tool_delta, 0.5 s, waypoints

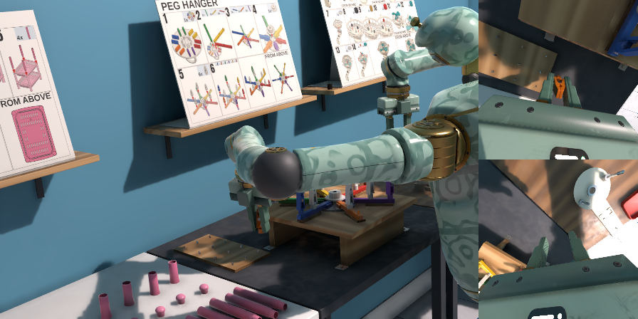R 433 420 1778, 0 100 1, 97 0 24, 40. L 6 514 1389, 10 98 16, 81 2 -59, 18. Base. Camera 610, -2 24 97, 100 9 0

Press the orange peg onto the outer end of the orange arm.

R500500500 L534594477481500596482
